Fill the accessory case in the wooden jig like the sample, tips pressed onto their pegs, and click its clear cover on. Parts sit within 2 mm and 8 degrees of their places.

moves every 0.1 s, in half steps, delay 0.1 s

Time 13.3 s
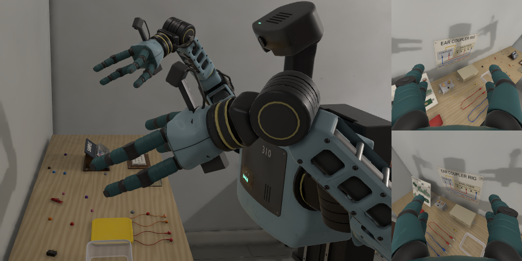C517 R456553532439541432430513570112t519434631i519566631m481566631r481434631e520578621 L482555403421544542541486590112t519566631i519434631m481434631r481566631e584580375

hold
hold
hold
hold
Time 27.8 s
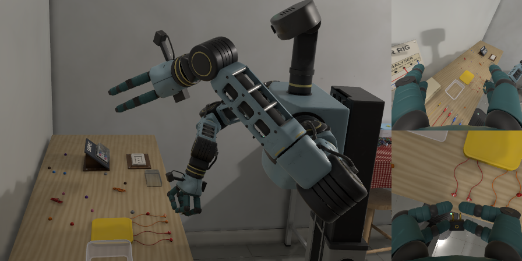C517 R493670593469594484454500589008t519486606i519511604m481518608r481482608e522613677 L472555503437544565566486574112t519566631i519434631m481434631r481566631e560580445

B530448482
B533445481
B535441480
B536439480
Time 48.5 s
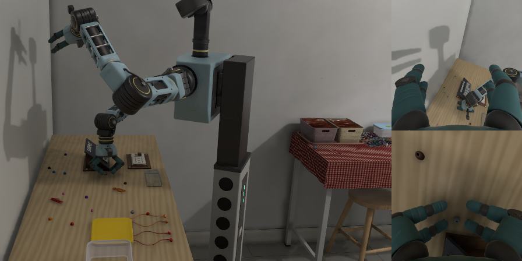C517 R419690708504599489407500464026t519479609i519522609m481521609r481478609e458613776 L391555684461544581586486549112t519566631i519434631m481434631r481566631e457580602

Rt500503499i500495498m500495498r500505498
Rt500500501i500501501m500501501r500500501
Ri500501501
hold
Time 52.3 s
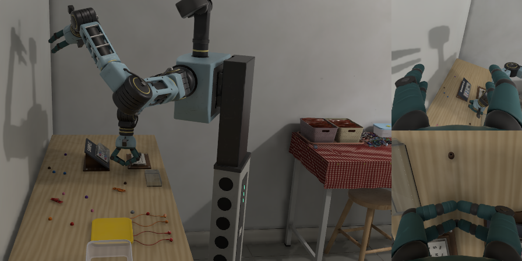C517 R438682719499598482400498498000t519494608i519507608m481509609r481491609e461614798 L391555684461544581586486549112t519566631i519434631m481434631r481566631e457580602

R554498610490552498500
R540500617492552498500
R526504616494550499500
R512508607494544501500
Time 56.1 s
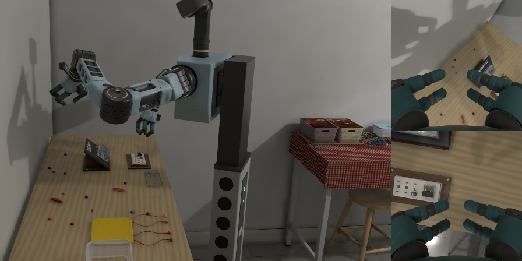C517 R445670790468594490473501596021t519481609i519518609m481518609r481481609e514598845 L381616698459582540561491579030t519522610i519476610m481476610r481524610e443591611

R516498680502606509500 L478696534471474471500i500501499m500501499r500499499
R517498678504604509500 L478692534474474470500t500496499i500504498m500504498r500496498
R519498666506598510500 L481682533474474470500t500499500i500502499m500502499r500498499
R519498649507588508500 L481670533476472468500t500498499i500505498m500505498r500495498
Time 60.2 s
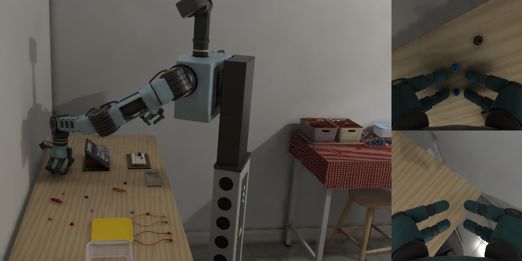C517 R449670839468591528566500575021t519481609i519518609m481518609r481482609e533587845 L371692711496600501525500597024t519520609i519480609m481480609r481520609e426617659

hold
hold
hold
Lt500495499i500505500m500505500r500495499
hold
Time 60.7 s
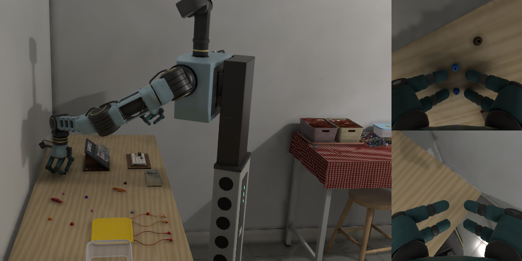C517 R449670839468591528566500575021t519481609i519518609m481518609r481482609e533587845 L371692711496600501525500597024t519520609i519480609m481480609r481520609e426617659

Lt500495499m500505500r500495499
Lt500495500i500505500m500505500r500495500
Lt500495500i500505500m500505500r500495500
Lt500496500i500505500m500505500r500495500
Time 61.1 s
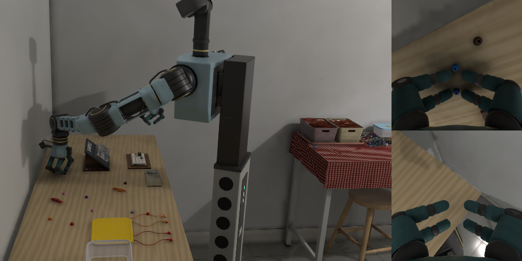C517 R449670839468591528566500575021t519481609i519518609m481518609r481482609e533587845 L371692711496600501525500597011t519513609i519486609m481486609r481514609e426617659

Lt500495500i500505500m500505500r500495500
Lt500495500i500505500m500505500r500495500
Lt500495500i500505500m500505500r500495500
Lt500496500i500505500m500501500r500500501
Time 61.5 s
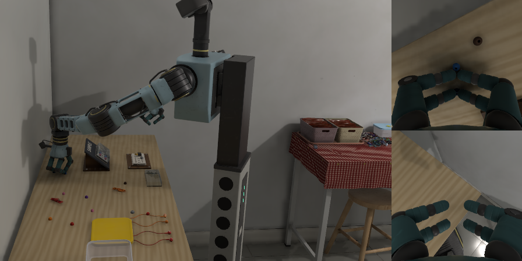C517 R449670839468591528566500575021t519481609i519518609m481518609r481482609e533587845 L371692711496600501525500597000t519507609i519492609m481491609r481509609e426617659

Lt500500499i500501499m500502498r500498498
Lt500500498i500502497m500504496r500496496
Lm500504497
Lt500499499r500496497
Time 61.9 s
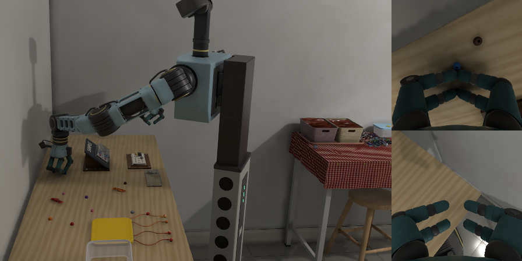C517 R449670839468591528566500575021t519481609i519518609m481518609r481482609e533587845 L371692711496600501525500597000t519507608i519493608m481492609r481509609e426617659

hold
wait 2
Lt500500501i500500499m500502499r500498499
L500496498t500500501i500500499
L500492498t500500499i500501500
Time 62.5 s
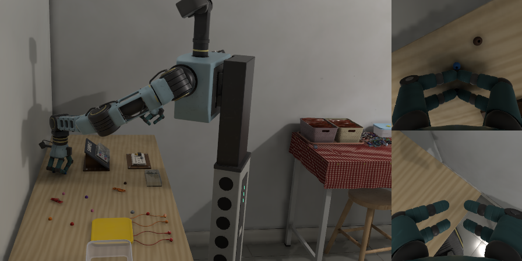C517 R449670839468591528566500575021t519481609i519518609m481518609r481482609e533587845 L371692711496600501525500597000t519507608i519493608m481492609r481509609e426617659

L500490498t500499499i500502499m500503498r500497498
L502488498
L502486498r500496497
L502484498t500499500i500500499m500502499r500498499
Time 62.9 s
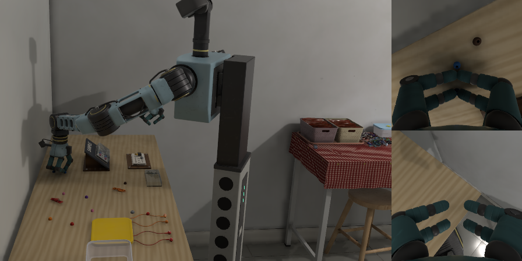C517 R449670839468591528566500575021t519481609i519518609m481518609r481482609e533587845 L371690711496600501525500597000t519507608i519493608m481492609r481509609e426616659

L502482498t500499500
L502480498t500500499
L502478498t500501500i500501500
L500476498t500501500m500502498
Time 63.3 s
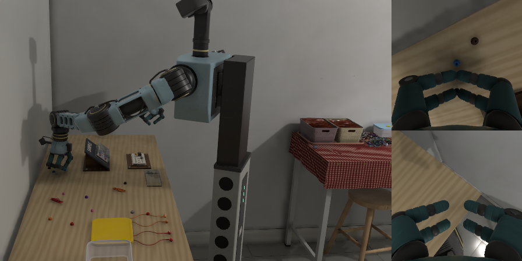C517 R449670839468591528566500575021t519481609i519518609m481518609r481482609e533587845 L371687711496600501525500597000t519507608i519493608m481492609r481509609e425616658

L501476496t500499499i500503499m500504497r500496497
L501474496
L502472498
L502472500t500500501i500499500m500502499r500498499
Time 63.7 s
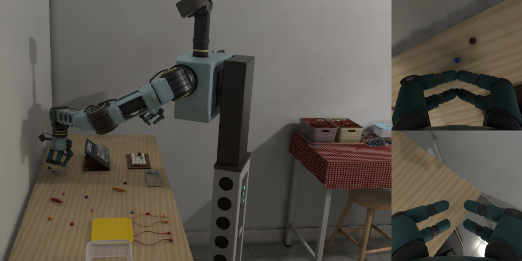C517 R449670839468591528566500575021t519481609i519518609m481518609r481482609e533587845 L371683711496600501525500597000t519507608i519494608m481492609r481509609e425614656

L503470503i500499500
L505472505
L508470512500502500500t500499499i500502499m500503498r500497498
L512470519500504500500m500503497r500496497
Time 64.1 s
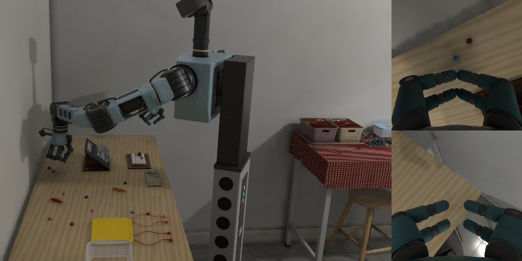C517 R449670839468591528566500575021t519481609i519518609m481518609r481482609e533587845 L371679712496600501525500597000t519507609i519493608m481492609r481509609e424613655

L514470528502506502500
L517470534502506502500t500499499
L521472537502506502500t500499500i500500499m500502499r500498499
L524472540502506502500t500499500i500500499
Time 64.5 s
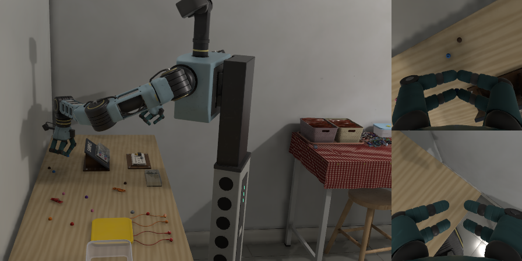C517 R449670839468591528566500575021t519481609i519518609m481518609r481482609e533587845 L373674717495600501528500596000t519507608i519493608m481492609r481509609e424611656

L528472541502508502500t500500501i500500499
L530472541501508504500t500500499i500501500
L532474540501508504500t500499499i500502499m500503498r500497498
L532476540501508504500r500496497
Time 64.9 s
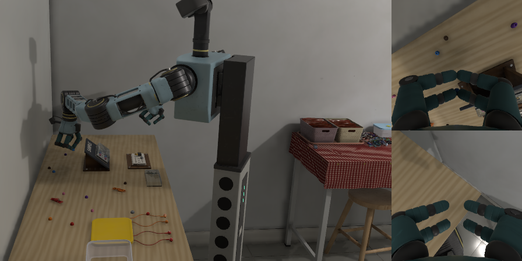C517 R449670839468591528566500575021t519481609i519518609m481518609r481482609e533587845 L377669724493600502532500595000t519507608i519493608m481492609r481509609e423611658

L535478538502508502500
L535480536502508502500t500500501i500501500m500502498r500498498
L538482533502508502500t500500501
L540484531502508502500t500500499m500502499
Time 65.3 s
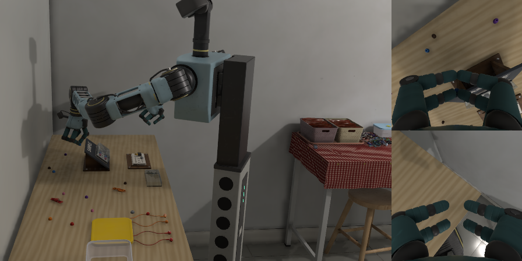C517 R449670839468591528566500575021t519481609i519518609m481518609r481482609e533587845 L382666731491600503536500593000t519507608i519493608m481492609r481509609e423610661

L543484530502508502500t500500499m500502499r500498499
L543486530503508503500t500499499i500502499m500504498r500496498
L544490526503508503500i500502498
L544494524502508502500
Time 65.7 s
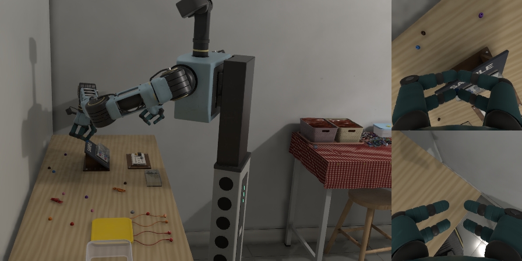C517 R449670839468591528566500575021t519481609i519518609m481518609r481482609e533587845 L389663737489599505540500591000t519507608i519494608m481492609r481509609e423610662

L546496522502508502500i500500499m500502499r500498499
L546498522502506502500
L549500521502506502500
L549504519502508502500
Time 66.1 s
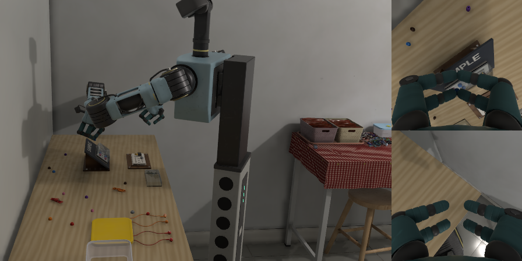C517 R449670839468591528566500575021t519481609i519518609m481518609r481482609e533587845 L396663741488599506544500590000t519507608i519493608m481492609r481509609e423611663

L550506517502508502500i500501500m500502498r500498498
L550510515503508503500
L550512513503508503500
L551514511503508503500e509520504
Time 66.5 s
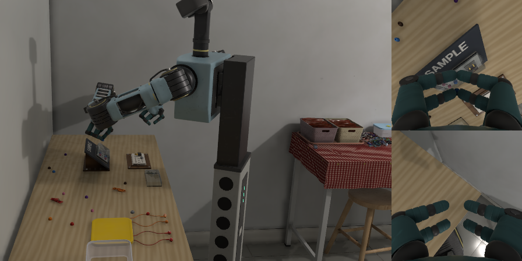C517 R449670839468591528566500575021t519481609i519518609m481518609r481482609e533587845 L404664745486599507548500588000t519507608i519493608m481492609r481509609e424613665

L551516511502508502500
L551518511502508502500
L551520511502508502500
L551522509502508502500
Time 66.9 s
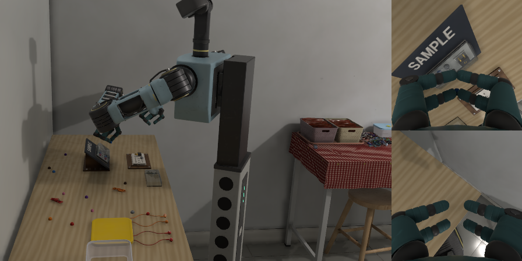C517 R449670839468591528566500575021t519481609i519518609m481518609r481482609e533587845 L413667747485598509552500585000t519507608i519493608m481492609r481509609e425616665

L552522507503508503500
L552524507503508503500
L552526507503508503500
L552526507502508502500
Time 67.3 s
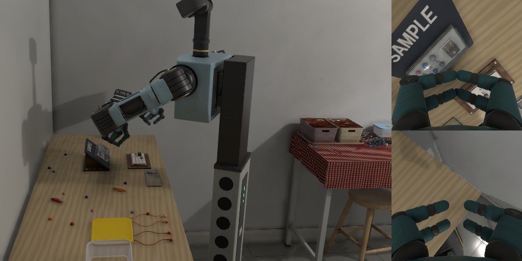C517 R449670839468591528566500575021t519481609i519518609m481518609r481482609e533587845 L421671749484598511556500583000t519507608i519493608m481492609r481509609e427618666

L552524507502508502500
L552524505502508502500
L552524505503508503500
L552524505503508503500
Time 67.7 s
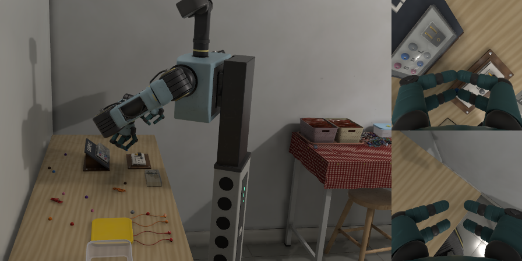C517 R449670839468591528566500575021t519481609i519518609m481518609r481482609e533587845 L429675751482598513560500580000t519507608i519493608m481492609r481509609e428621667

L552522507503506503500
L552520507502508502500
L550518507502506502500
L546518506502506502500
